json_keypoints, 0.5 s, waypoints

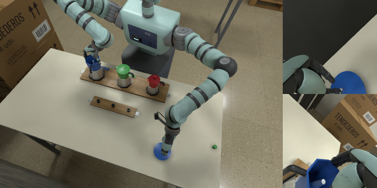R 401 -173 137, 0 0 -100, 0 -100 0, 80, tips 13 -8 104, 18 83 106, 4 86 105. L 634 377 38, 0 0 -100, -96 -27 0, 6, tips 12 -26 105, 13 -53 105, 5 -37 62. Base. Camera 884 355 821, -50 -22 -83, -46 89 4
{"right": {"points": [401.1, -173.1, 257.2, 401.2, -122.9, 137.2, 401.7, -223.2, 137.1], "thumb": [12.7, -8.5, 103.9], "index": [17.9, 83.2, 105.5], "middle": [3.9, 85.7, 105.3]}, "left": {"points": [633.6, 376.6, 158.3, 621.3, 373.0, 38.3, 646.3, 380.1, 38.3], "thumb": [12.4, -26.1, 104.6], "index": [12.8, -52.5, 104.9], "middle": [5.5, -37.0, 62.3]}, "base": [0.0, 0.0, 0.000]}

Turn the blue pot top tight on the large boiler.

{"right": {"points": [400.8, -173.9, 254.8, 407.0, -135.2, 134.8, 395.2, -212.6, 134.8], "thumb": [14.8, 36.5, 102.3], "index": [17.0, 57.7, 106.2], "middle": [3.8, 71.6, 105.3]}, "left": {"points": [633.6, 376.6, 158.4, 621.1, 373.0, 38.4, 646.7, 380.2, 38.5], "index": [12.4, -52.7, 104.9], "middle": [5.4, -36.9, 61.7]}, "base": [0.1, 0.2, 0.000]}
